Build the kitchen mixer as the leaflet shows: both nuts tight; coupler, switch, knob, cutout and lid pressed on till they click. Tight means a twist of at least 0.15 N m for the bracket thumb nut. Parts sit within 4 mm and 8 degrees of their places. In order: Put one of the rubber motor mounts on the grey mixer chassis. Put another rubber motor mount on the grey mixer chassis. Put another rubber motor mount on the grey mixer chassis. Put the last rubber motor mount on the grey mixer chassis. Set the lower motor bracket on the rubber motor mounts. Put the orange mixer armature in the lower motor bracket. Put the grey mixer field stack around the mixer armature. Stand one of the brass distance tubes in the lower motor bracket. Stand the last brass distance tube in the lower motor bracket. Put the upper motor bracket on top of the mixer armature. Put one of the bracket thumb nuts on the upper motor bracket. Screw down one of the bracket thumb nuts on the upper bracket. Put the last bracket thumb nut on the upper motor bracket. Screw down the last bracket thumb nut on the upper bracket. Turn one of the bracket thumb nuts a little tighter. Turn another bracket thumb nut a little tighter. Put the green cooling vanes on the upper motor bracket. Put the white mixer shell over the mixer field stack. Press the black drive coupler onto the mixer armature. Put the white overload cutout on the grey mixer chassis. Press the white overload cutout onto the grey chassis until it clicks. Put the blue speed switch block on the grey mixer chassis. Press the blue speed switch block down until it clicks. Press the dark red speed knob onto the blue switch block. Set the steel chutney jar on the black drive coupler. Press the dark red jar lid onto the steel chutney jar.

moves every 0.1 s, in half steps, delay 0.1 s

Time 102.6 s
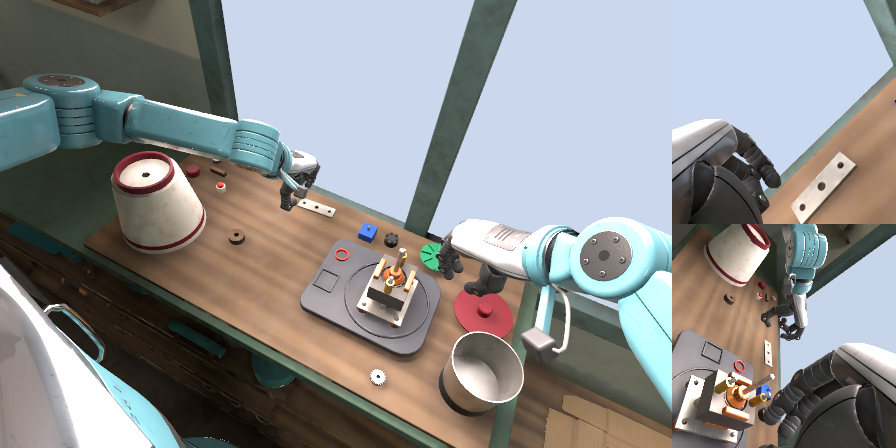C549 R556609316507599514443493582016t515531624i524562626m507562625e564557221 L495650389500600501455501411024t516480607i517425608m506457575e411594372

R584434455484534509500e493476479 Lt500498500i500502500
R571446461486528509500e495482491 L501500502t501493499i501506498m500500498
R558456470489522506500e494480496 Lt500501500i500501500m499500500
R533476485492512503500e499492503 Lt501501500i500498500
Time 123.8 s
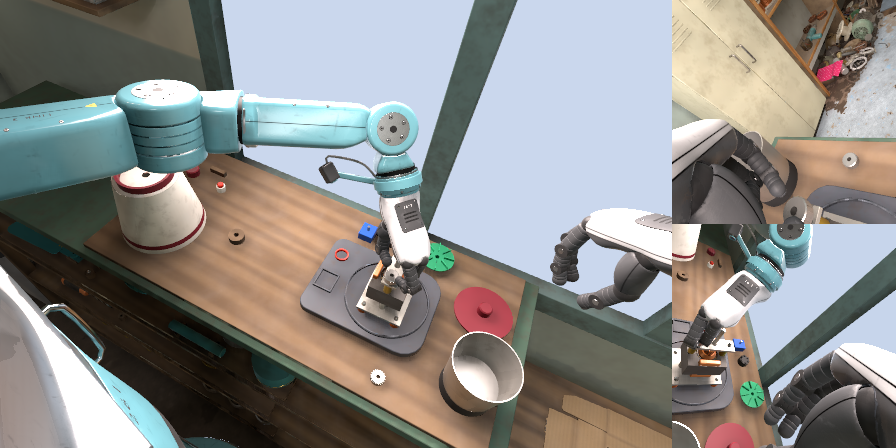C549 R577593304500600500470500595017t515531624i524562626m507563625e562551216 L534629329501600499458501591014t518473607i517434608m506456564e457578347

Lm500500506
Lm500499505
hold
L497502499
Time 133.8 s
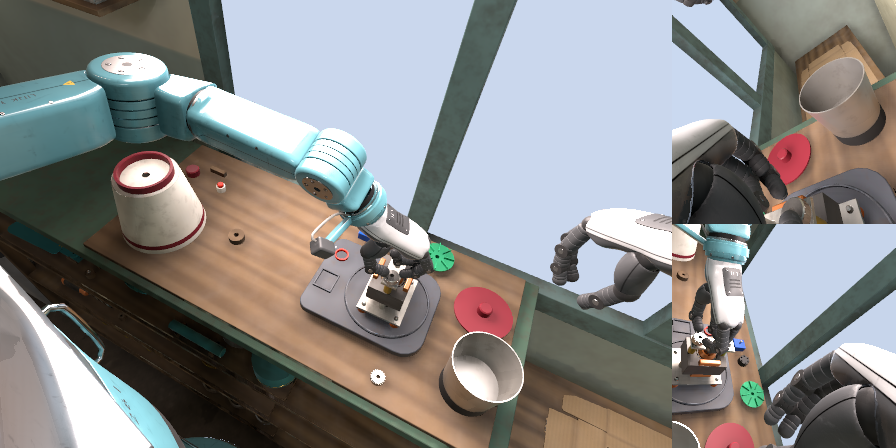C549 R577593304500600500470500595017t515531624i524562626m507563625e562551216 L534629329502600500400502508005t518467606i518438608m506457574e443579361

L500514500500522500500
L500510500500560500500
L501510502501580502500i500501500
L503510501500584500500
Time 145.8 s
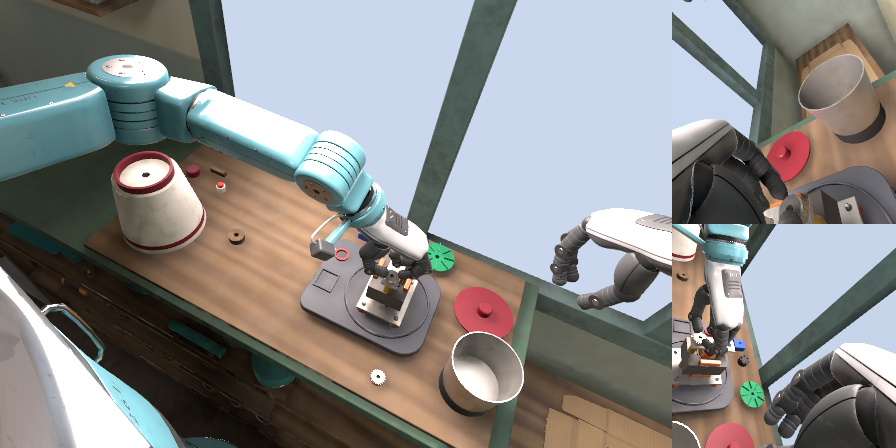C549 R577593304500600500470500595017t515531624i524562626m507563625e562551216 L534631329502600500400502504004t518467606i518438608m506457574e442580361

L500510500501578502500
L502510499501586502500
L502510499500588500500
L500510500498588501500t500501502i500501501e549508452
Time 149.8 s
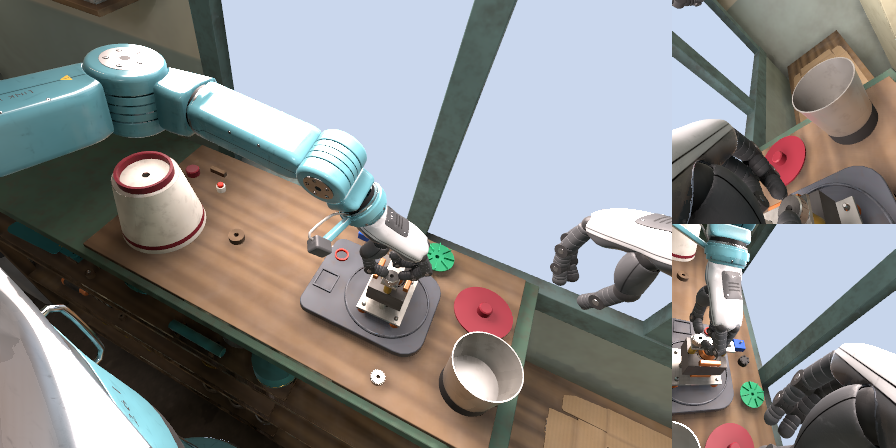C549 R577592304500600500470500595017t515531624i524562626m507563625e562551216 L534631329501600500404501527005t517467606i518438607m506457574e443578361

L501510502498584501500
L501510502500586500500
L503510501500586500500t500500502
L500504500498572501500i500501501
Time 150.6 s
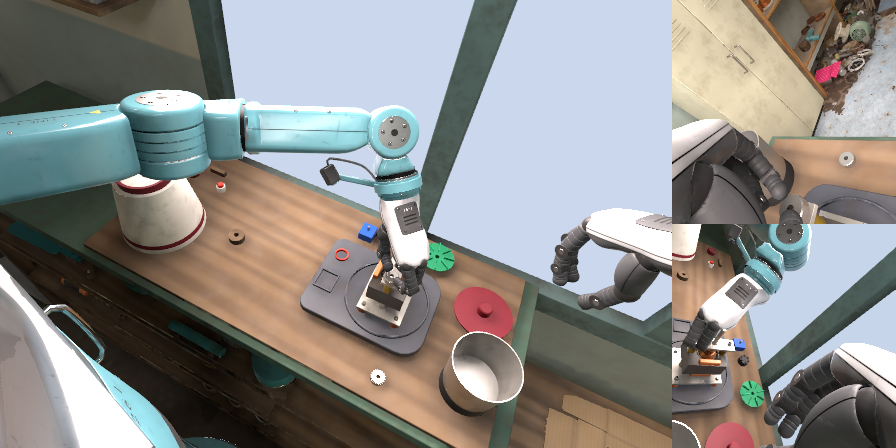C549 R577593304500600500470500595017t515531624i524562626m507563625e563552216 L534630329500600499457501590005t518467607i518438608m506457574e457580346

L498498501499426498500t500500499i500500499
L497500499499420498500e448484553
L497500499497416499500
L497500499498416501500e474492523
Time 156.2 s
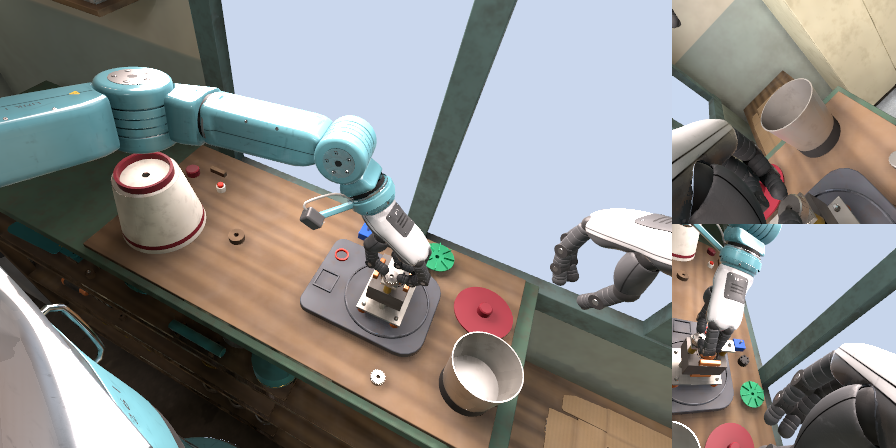C549 R577592304500600500470500595017t515531624i524562626m507563625e562551216 L534631329501600500416501554005t518467606i518439607m506457574e445582358

L500508500498582501500t499500502e565474434
L500500500499560498500e554474442
L500496500t499501502
L501496502502484499500
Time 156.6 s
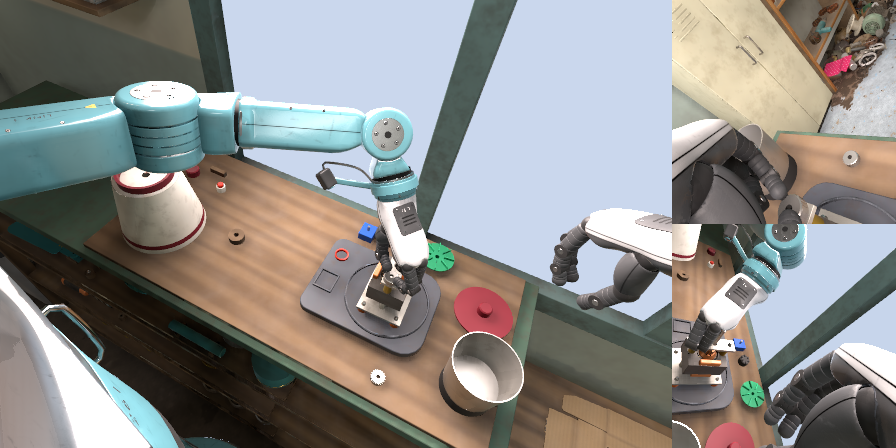C549 R577593304500600500470500595017t515531624i524562626m507563625e563551216 L534631329500600499456501590004t518467606i518439608m506457574e456579347

L501498504503448501500
L499498503500430500500t500501499i500501499
L498498501497422499500
L500500500497418499500
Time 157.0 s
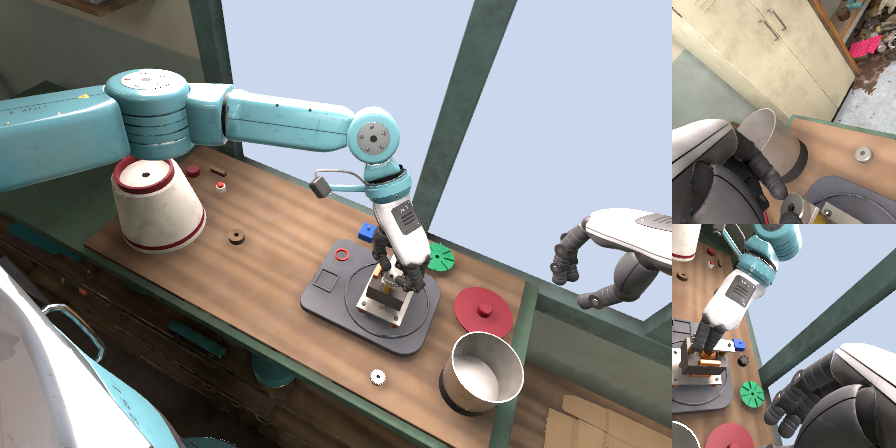C549 R577593304500600500470500595017t515531624i524562626m507563625e562551216 L534630329500600500433500575005t517468607i518438609m506457574e450579355

L499498498499418498500
L497500499497420499500t501499500e482488516
L498502501497430499500e491526505
L500510500499450498500e499540496
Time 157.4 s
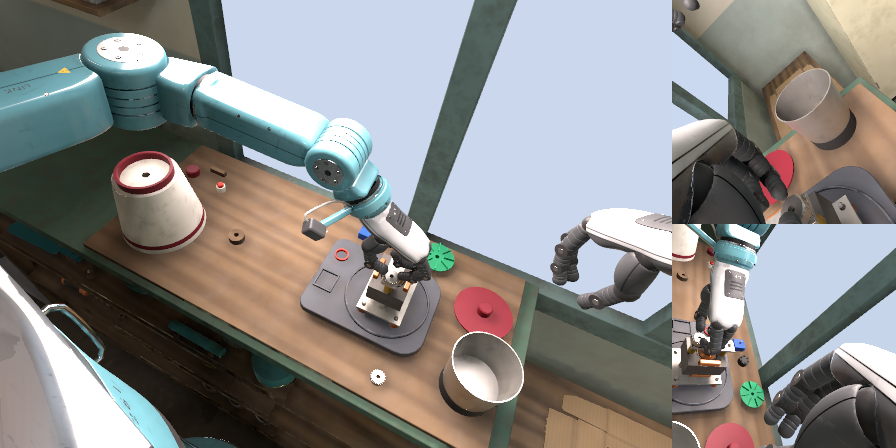C549 R577592304500600500470500595017t515531624i524562626m507563625e562551216 L534630329501600500403501526005t517468606i518439608m506457574e443574362

L503512501500484500500
L502512499501532502500
L502512499501568502500i500499501
L502510499500582500500t500500501
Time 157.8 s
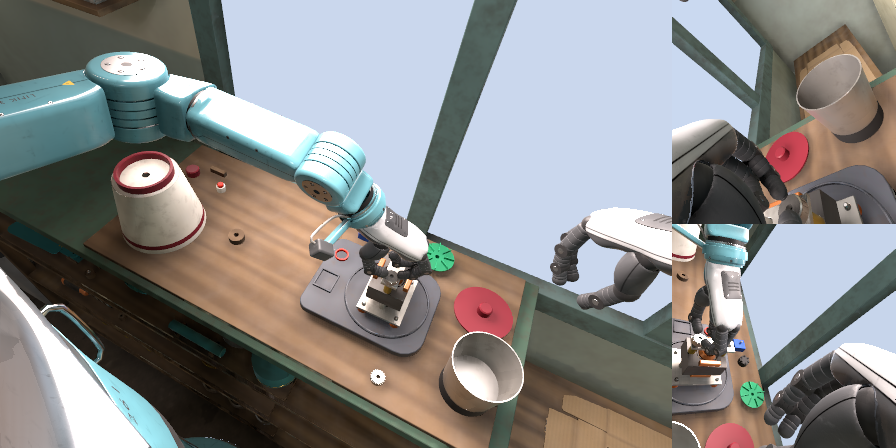C549 R577592304500600500470500595017t515531624i524562626m507563625e562551216 L534631329501600500401501514004t518467606i518439607m506457574e443579361

L500510500500584500500
L500510500501586502500
L500512500499586503500t499501501e559498442
L502510499498580501500i499499502e568480431
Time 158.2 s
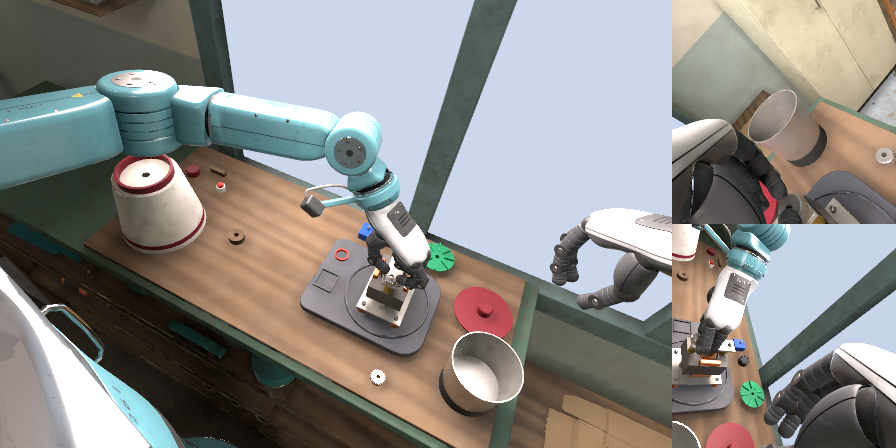C549 R577593304500600500470500595017t515531624i524562626m507563625e562551216 L534631329501600500426501567004t518467606i518439607m506457574e447582356

L502502499500560500500
L500496500t500502502
L501496502500484500500
L501498502500448500500t500501500
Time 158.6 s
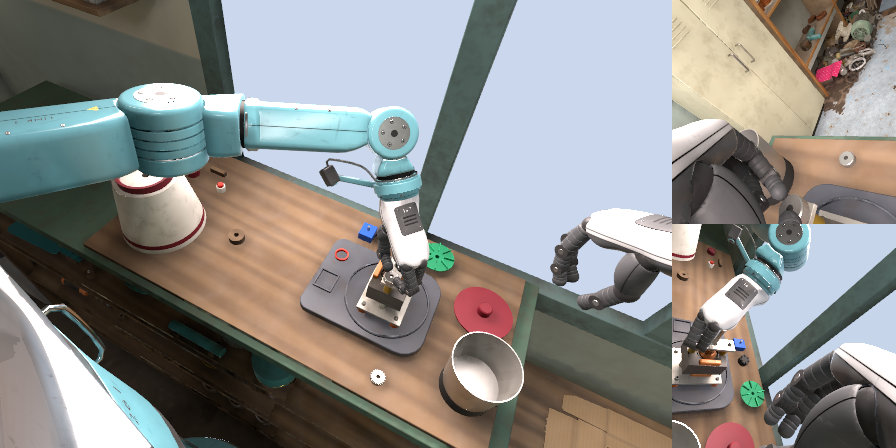C549 R577593304500600500470500595017t515531624i524562626m507563625e563551216 L534630329500600499459501591005t517467607i518439608m506457574e457579346

L498498501500430500500t500499499
L498498501499422498500t500499499i500501499
L498498501499416498500
L498498501497418499500
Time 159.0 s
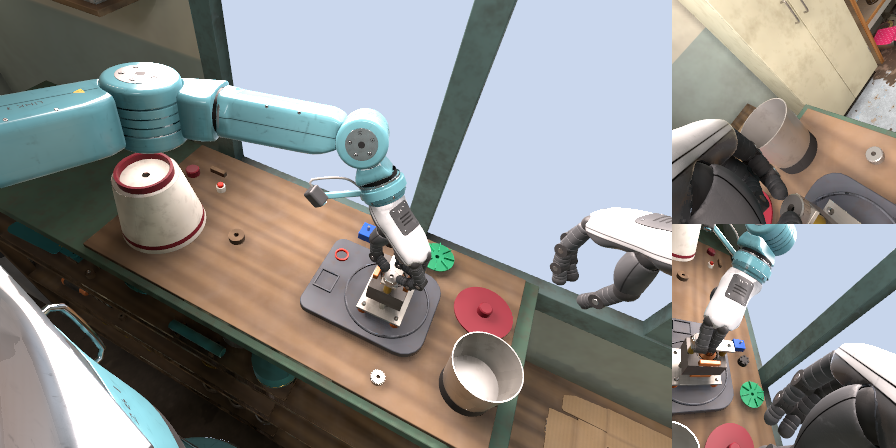C549 R577592304500600500470500595017t515531624i524562626m507563625e562551216 L534630329500600500423500564005t517468606i518438609m506457574e447578358

L499500498497420499500e484492514
L500504500499430498500e492522503
L500510500499450498500
L501512502500484500500
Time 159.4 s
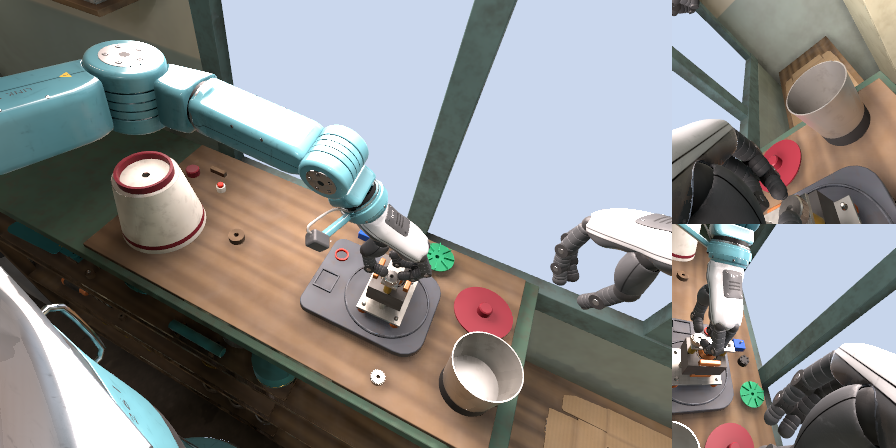C549 R577592304500600500470500595017t515531624i524562626m507563625e562551216 L534630329501600500401501514005t517467606i518438608m506457574e443576361

L500512500501532502500
L500510500501568502500
L501510502499582503500
L501510502499584503500t500500501
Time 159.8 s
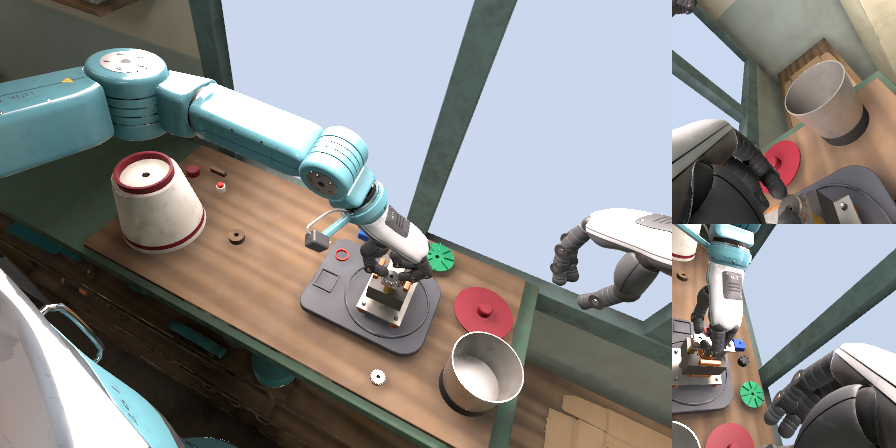C549 R577592304500600500470500595017t515531624i524562626m507563625e562551216 L534631329501600500404501528005t517467606i518438607m506457574e443578361

L500510500500586500500
L500510500500586500500
L500508500500580500500t500501502i500501501
L500500500498560501500
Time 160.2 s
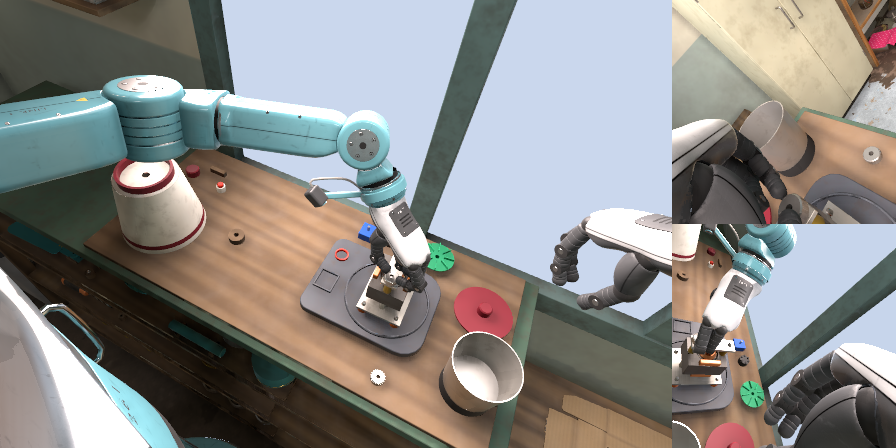C549 R577593304500600500470500595017t515531624i524562626m507563625e562551216 L534631329501600500436501577004t518467606i518438607m506457574e450582353

L500496500498530501500
L501496502500486500500
L499498503502448499500
L496498501500428500500t500500499e437504571
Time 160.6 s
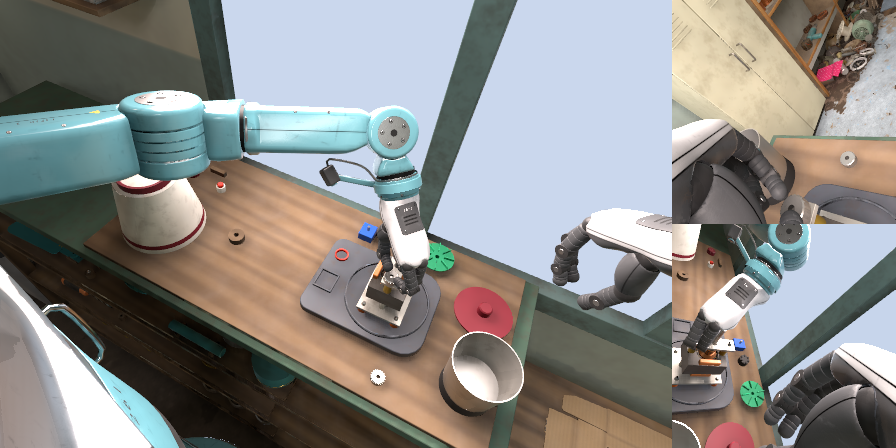C549 R577593304500600500470500595017t515531624i524562626m507563625e562551216 L534630329500600500449500586005t518467607i518439608m506457574e453582351

L498498501497422499500
L500498500497418499500
L499500498497416499500e470486529
L497500497497416499500e482506515
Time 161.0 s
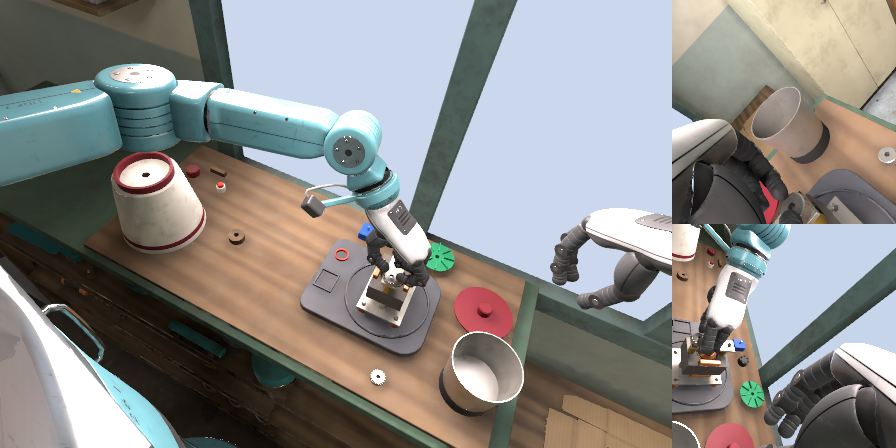C549 R577593304500600500470500595017t515531624i524562626m507563625e562551216 L534630330501600500411500545005t518467606i518439608m506457574e443579361

L499504498499428498500e492522503
L503510501500452500500
L503512501500494500500
L501512502501542502500i500499500
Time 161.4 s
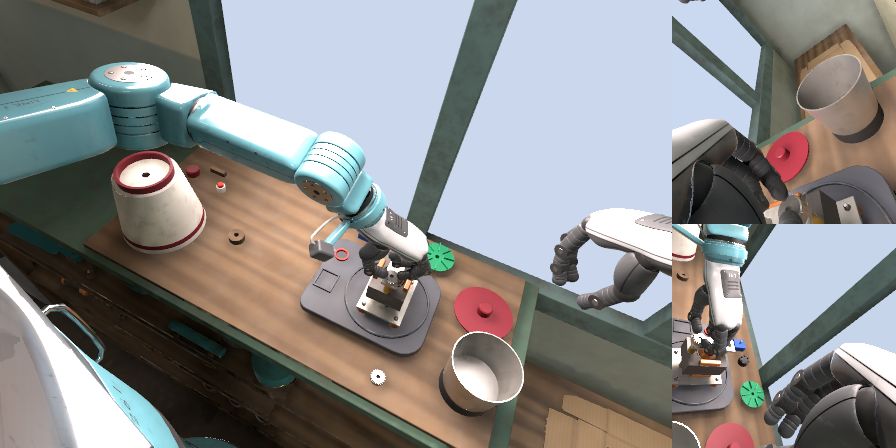C549 R577593304500600500470500595017t515531624i524562626m507563625e563552216 L534631329501600500400501506004t518467606i518440607m506457574e443582361

L501512502501574502500i500498501
L501510502501588502500t499500501
L501510502498590501500
L500510500498588501500e548502454
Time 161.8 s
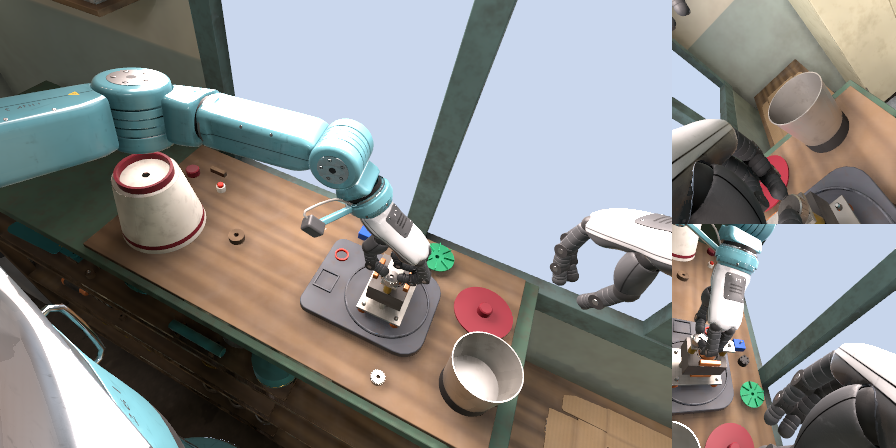C549 R577592304500600500470500595017t515531624i524562626m507563625e562551216 L534631329501600500411501546004t518467606i518439607m506457574e444583359

L500510500500586500500t499501502i499499502e563482441
L500506500500572500500t499502502e565478434
L500498500500550500500
L501496502500512500500
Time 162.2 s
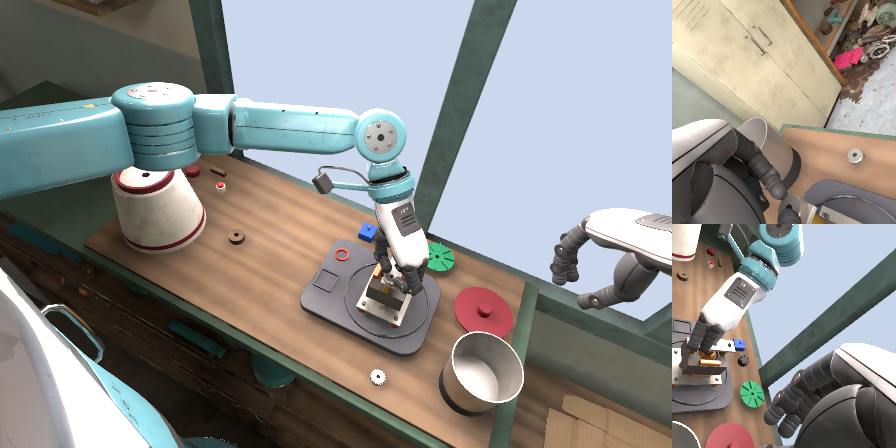C549 R577593304500600500470500595017t515531624i524562626m507563625e562551216 L534631329501600499451501587004t518466606i518439607m506457574e455581348

L501496502500468500500
L499498503500438500500t500501500
L498498501499426498500t501500499i500501499
L500500500497420499500
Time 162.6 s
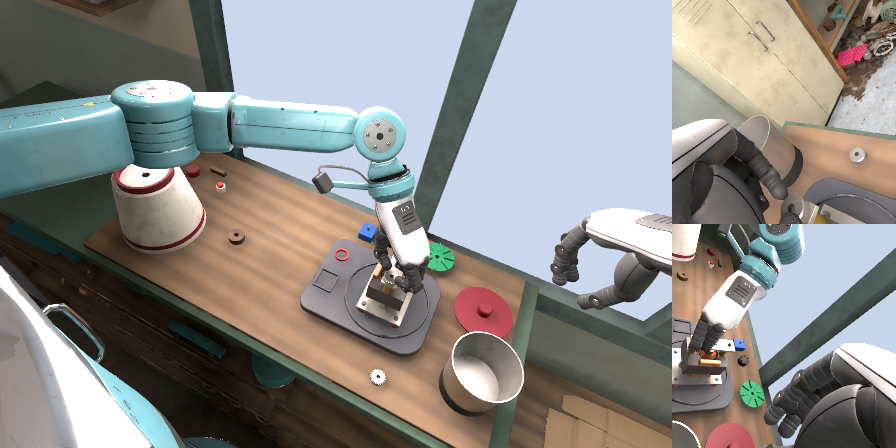C549 R577593304500600500470500595017t515531624i524562626m507563625e563551216 L534630329500600500440500580006t517468607i518438609m506457574e451581353

L499500498497416499500
L497500499498416501500t500499500e474494523
L497498499497420499500e485526507
L502498499499444498500
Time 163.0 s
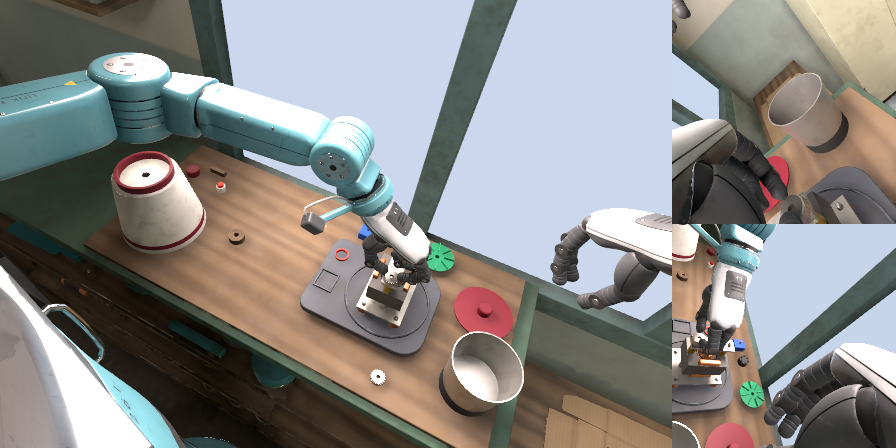C549 R577593304500600500470500595017t515531624i524562626m507563625e562551216 L534630329501600500406500533005t518468606i518438608m506457574e443579361

hold
L500500500500494500500
hold
hold
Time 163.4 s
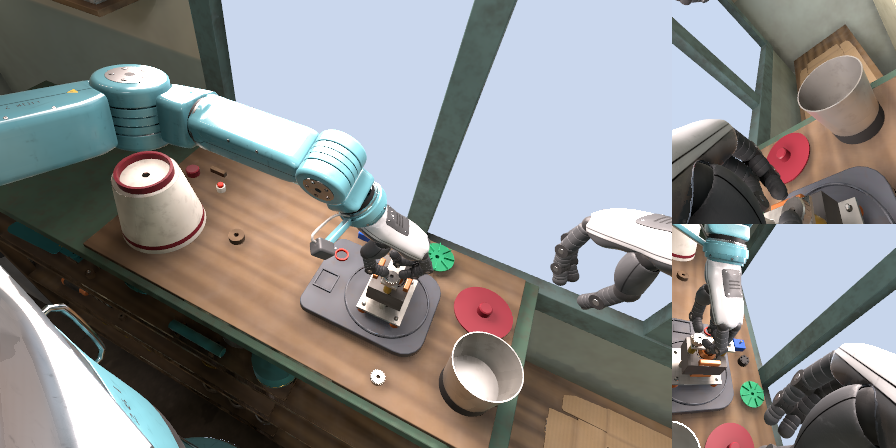C549 R577593304500600500470500595017t515531624i524562626m507563625e562551216 L534630329501600500400501509005t518467607i518438608m506457574e442582361

L500508500500492500500
L500516500
L500514500501524502500
L500512500501562502500
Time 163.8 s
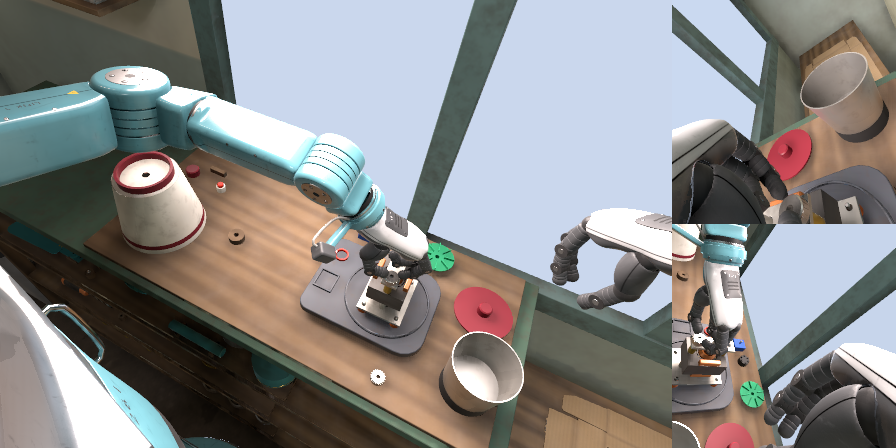C549 R577592304500600500470500595017t515531624i524562626m507563625e562551216 L534631329502600500400502505005t517467606i518438608m506457574e442583361

L502510499501584502500
L500510500500588500500
L500510500498588501500
L500510500499588503500t500501501e556486448
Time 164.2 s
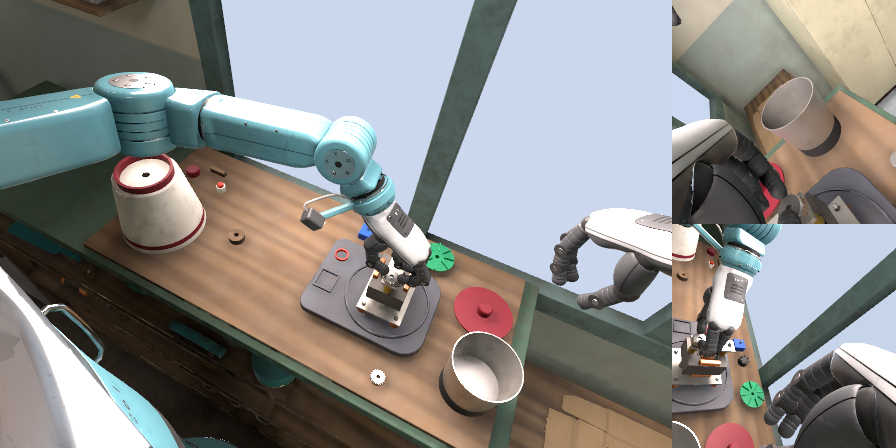C549 R577593304500600500470500595017t515531624i524562626m507563625e562551216 L534631329501600500420501559005t518467606i518438607m506457574e447584356

L500508500500582500500e567474436
L500502500499562498500i500502501e554476440
L498496501500534500500t500501502
L501494502502488499500
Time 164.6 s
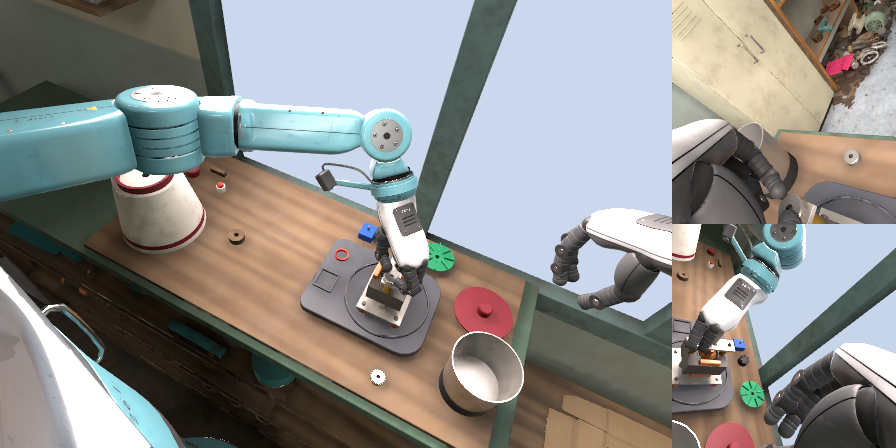C549 R577592304500600500470500595017t515531624i524562626m507563625e562551216 L534631329501600499455502590005t518467606i518438608m506457574e456580347

L501496504502450499500
L497498503500430500500t500500499i500500499
L498498501497422499500t500499499
L499500498497418499500e454488545
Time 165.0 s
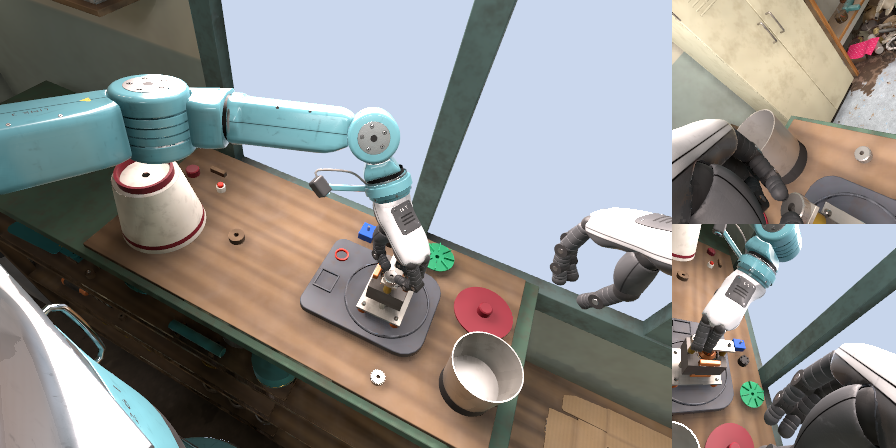C549 R577592304500600500470500595017t515531624i524562626m507563625e562551216 L534630329500600500429500571005t518468607i518439608m506457574e447580357

L497500499497416499500e468490530
L497500499498416501500e479514513
L500502500499426498500e492534501
L503510501499448498500
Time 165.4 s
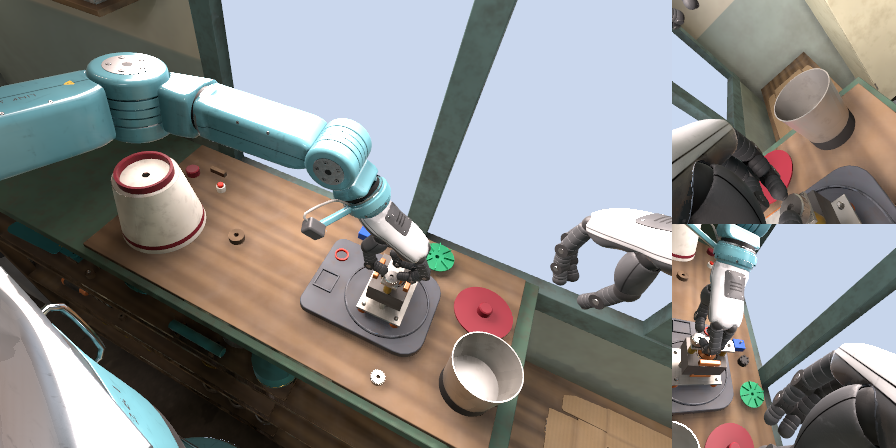C549 R577593304500600500470500595017t515531624i524562626m507563625e562551216 L534630329501600500402501519004t518467606i518439608m506457574e442582361

L503512501500488500500
L500510500501538502500
L500510500501574502500
L500510500501588502500i500500501
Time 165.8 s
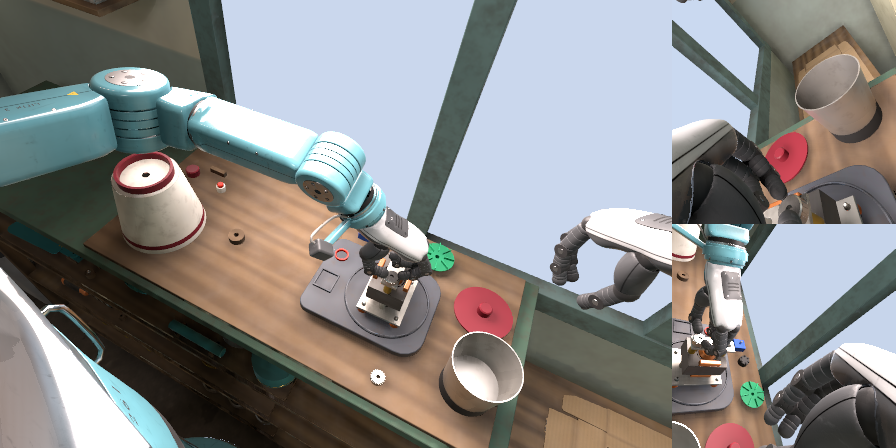C549 R577592304500600500470500595017t515531624i524562626m507563625e562551216 L534631329501600500401501516004t518467606i518439607m506457574e442583361

L500510500500588500500
L500510500498588501500t500501501e547496457
L501510502499588503500e562476439
L500506500500576500500t500501502i500500502e566474434
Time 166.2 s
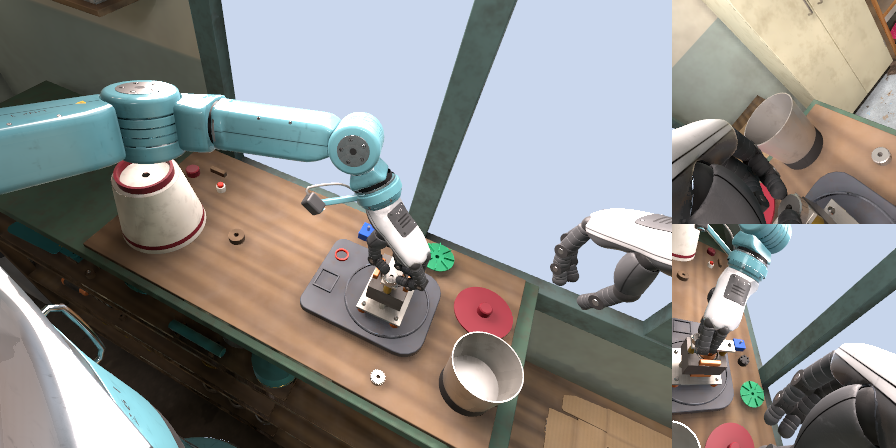C549 R577592304500600500470500595017t515531624i524562626m507563625e562551216 L534631329501600499429501570004t518467606i518438607m506457574e448584355

L500498500499552498500t499501502
L501494502500516500500
L501496502500472500500
L499498503500440500500
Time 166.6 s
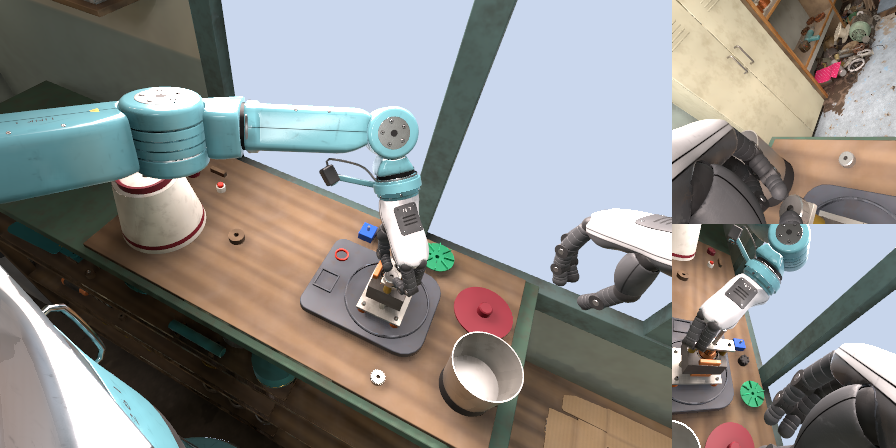C549 R577593304500600500470500595017t515531624i524562626m507563625e563551216 L534630329500600499458501591005t517468607i518438609m506457574e457580346

L496500501500426500500t500500499i499500499
L498500501500420500500i500500499
L500500500497416499500i500500499
L499500498497416499500e473482526
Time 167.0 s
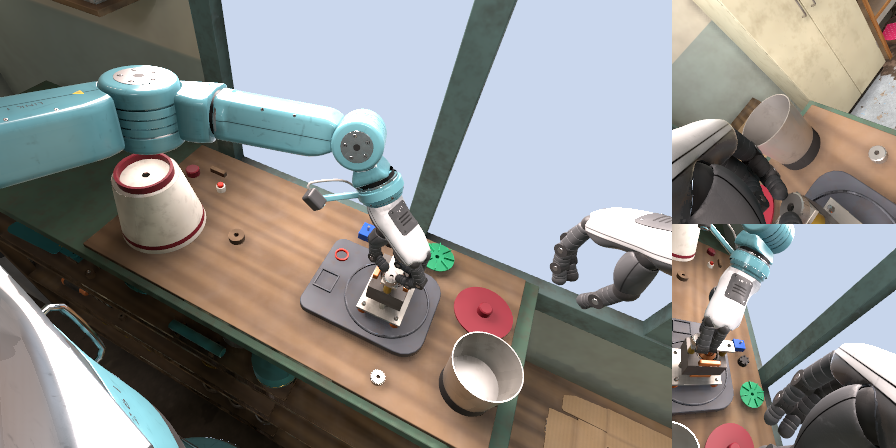C549 R577592304500600500470500595017t515531624i524562626m507563625e562551216 L534630329500600501421500561005t517468607i518438608m506457574e446579358

L497500499497420499500e485510511
L500504500499436498500e493534498
L503510501499460498500
L502512499500504500500
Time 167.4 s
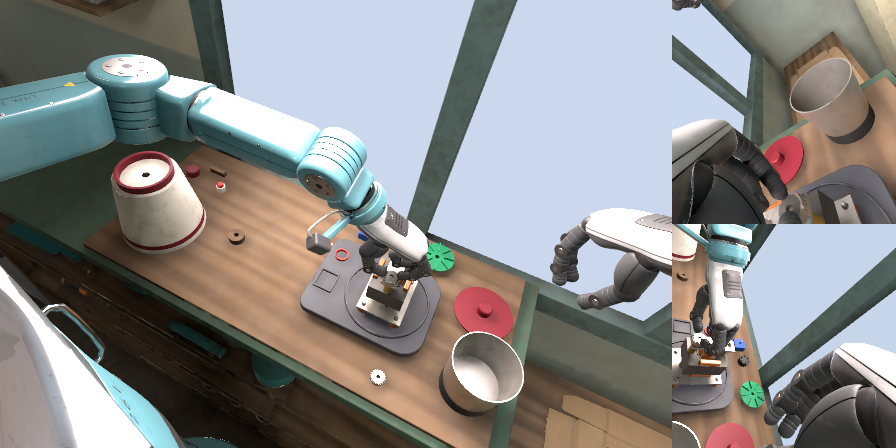C549 R577593304500600500470500595017t515531624i524562626m507563625e562551216 L534631329501600500401501511005t517468606i518439608m506457574e442581361

L500512500501550502500
L500510500501580502500t501500501
L502510499501588502500
L502510499498588501500i500501501
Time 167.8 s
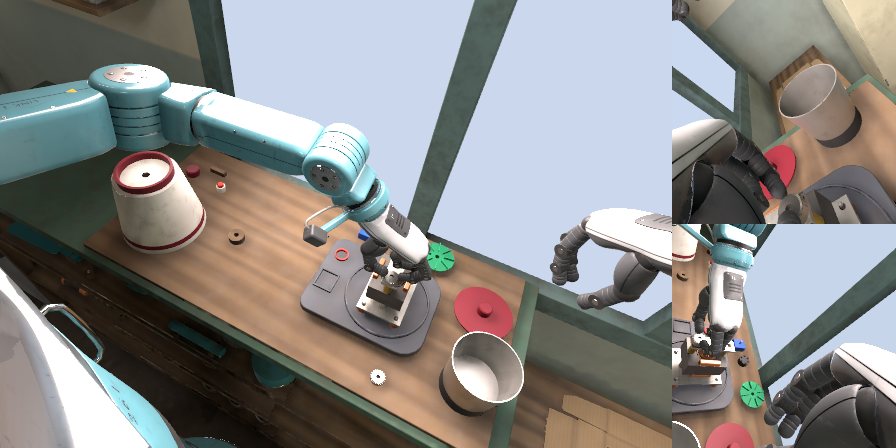C549 R577593304500600500470500595017t515531624i524562626m507563625e562551216 L534631329501600500406501535005t517468606i518438607m506457574e443582360

L500510500498588501500e551500451
L500510500500586500500e566482438
L500504500500570500500t500500502e560480434
L500496500500544500500
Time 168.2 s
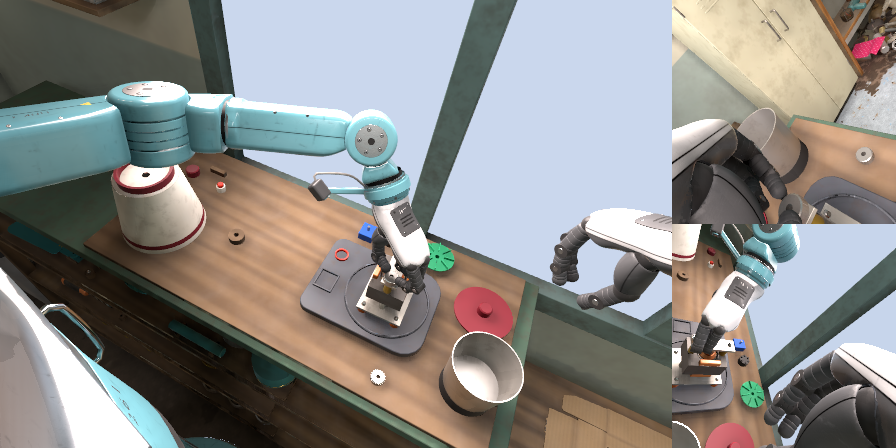C549 R577593304500600500470500595017t515531624i524562626m507563625e562551216 L534631329501600499444501583005t518468606i518438607m506457574e453582351

L501496502500502500500i500502501
L501496502500460500500
L499498503500434500500t500500499i500500499
L498500501499424498500
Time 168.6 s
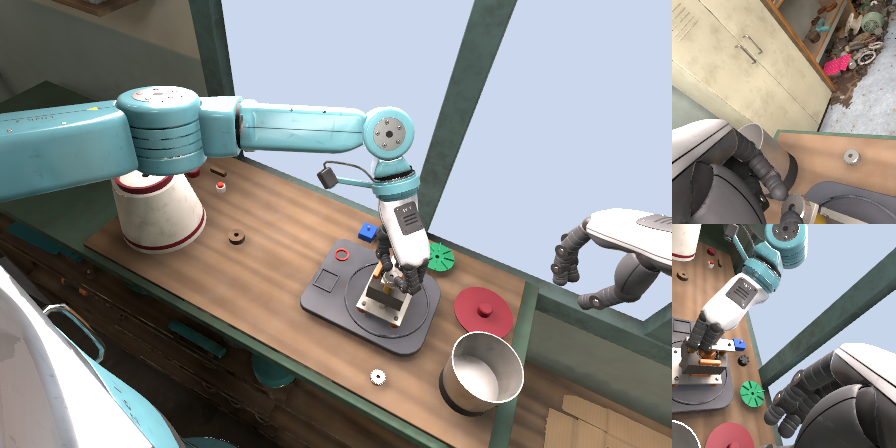C549 R577593304500600500470500595017t515531624i524562626m507563625e562551216 L534630329500600500448500585005t518468607i518439609m506457574e454581349

L497500499499420498500
L497498499497416499500
L497498499497416499500e477498520
L499502498497422499500e489520504
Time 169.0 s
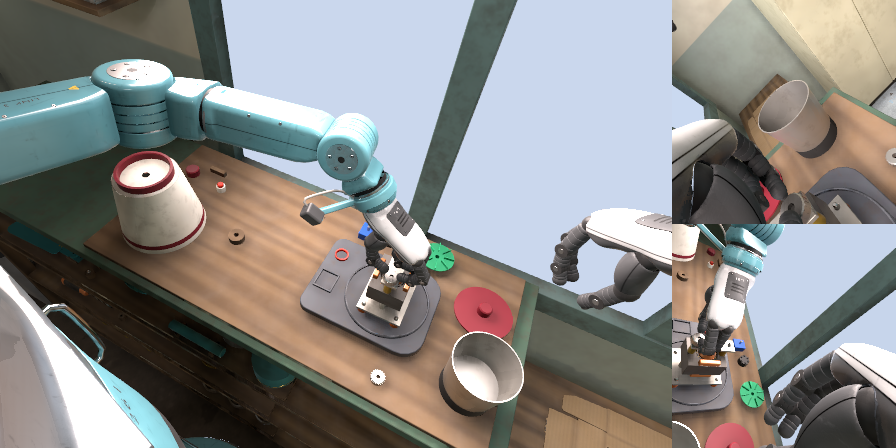C549 R577592304500600500470500595017t515531624i524562626m507563625e562551216 L534630330501600500407501537005t518467606i518439607m506457574e443579361

L502508499497442499500
L503512501500474500500
L500512500501524502500
L500510500501564502500
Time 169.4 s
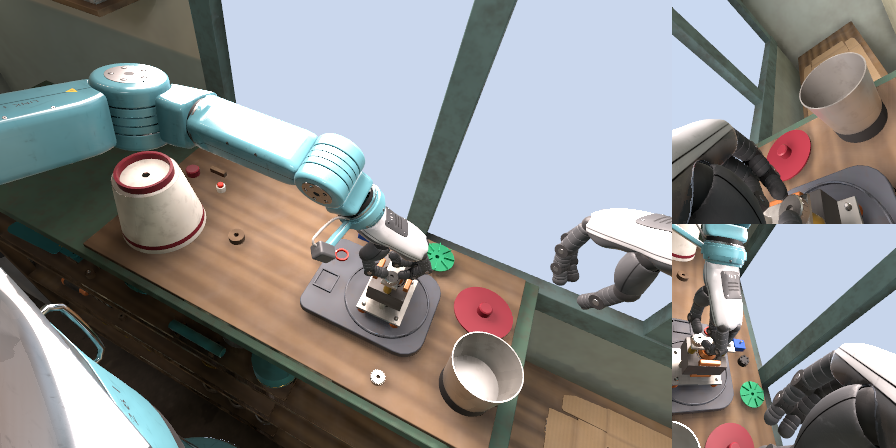C549 R577592304500600500470500595017t515531624i524562626m507563625e562551216 L534631329502600500400502505005t518468606i518439607m506457574e442582361

L500510500500584500500t500500501i500500501
L500510500500588500500
L500510500499588503500
L500510500499588503500e559490444
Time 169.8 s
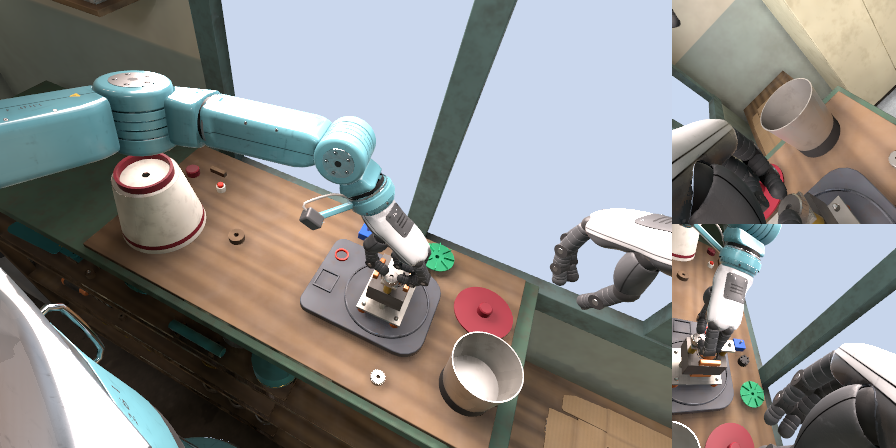C549 R577593304500600500470500595017t515531624i524562626m507563625e562551216 L534631329501600500416501554005t518467606i518438607m506457574e445583358

L500508500500582500500t499501502i500501502e567476436
L500500500499560498500
L500496500500530500500
L501496502500484500500
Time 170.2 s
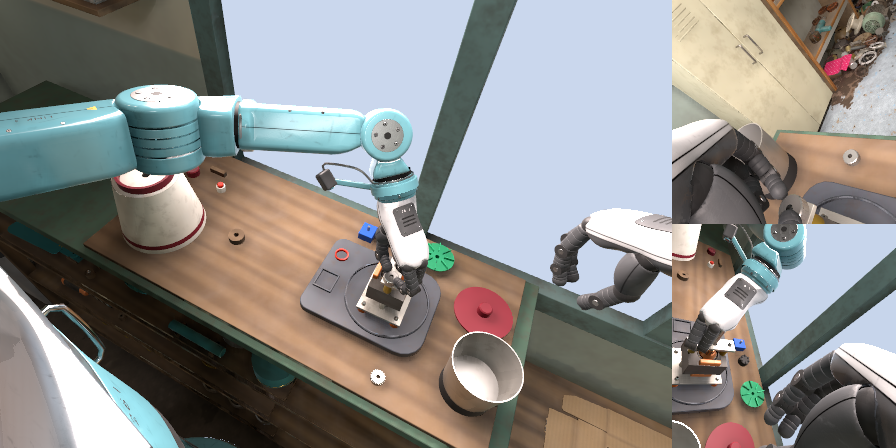C549 R577593304500600500470500595017t515531624i524562626m507563625e562551216 L534631329501600499456501590005t518467607i518439608m506457574e456580347

L499498503500448500500
L497498503500430500500t501500499i500500499
L498500501499422498500
L500500500499416498500
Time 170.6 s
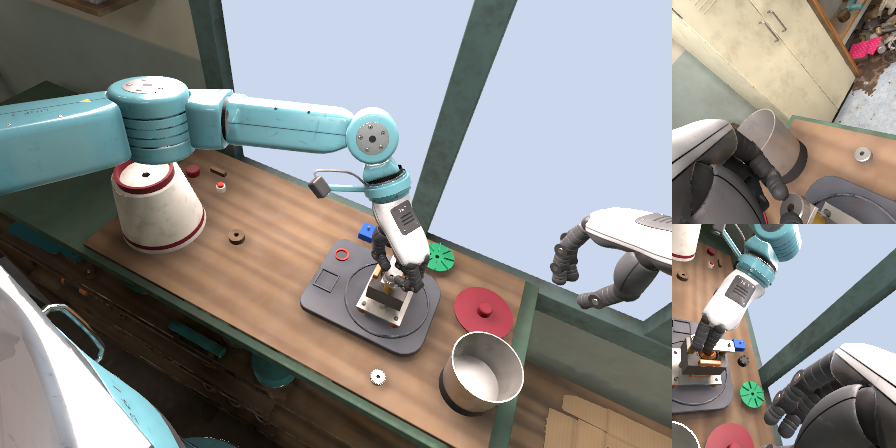C549 R577592304500600500470500595017t515531624i524562626m507563625e562551216 L534630329500600500434500575005t517468607i518439609m506457574e450581355

L499500498497416499500e468488530
L497500499497416499500e483516512
L500502500497428499500e491536499
L503510501499452498500
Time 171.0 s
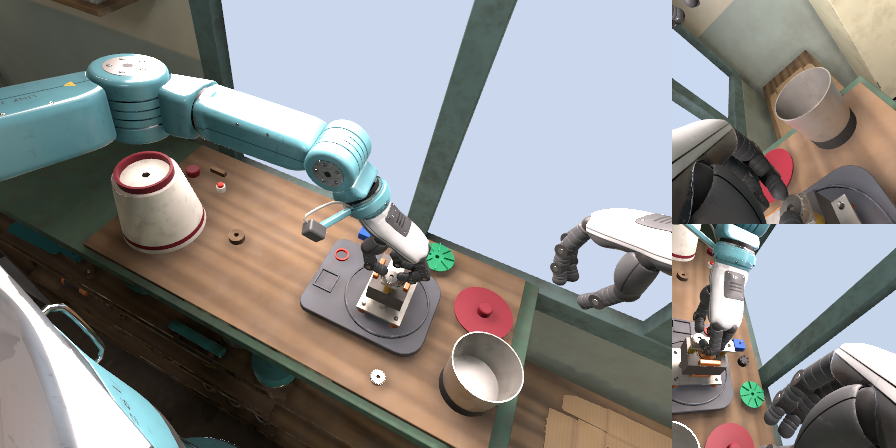C549 R577593304500600500470500595017t515531624i524562626m507563625e562551216 L534631329501600500403501525005t518468606i518439608m506457574e442580361

L502512499500494500500
L500512500501540502500e501496502
L500510500501572502500t500500501e506490498
L501510502501584502500e516500486
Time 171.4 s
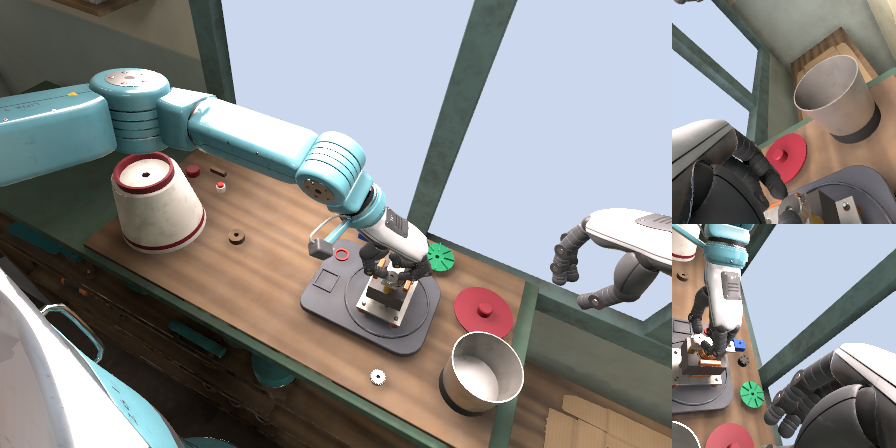C549 R577592304500600500470500595017t515531624i524562626m507563625e562551216 L534631329501600500401501517005t518467606i518438608m506457574e442583361

L501510502500584500500t499500501e529510473
L500510500498586501500e543508458
L501510502500586500500e561496442
L501506502500576500500t499500502e565492430
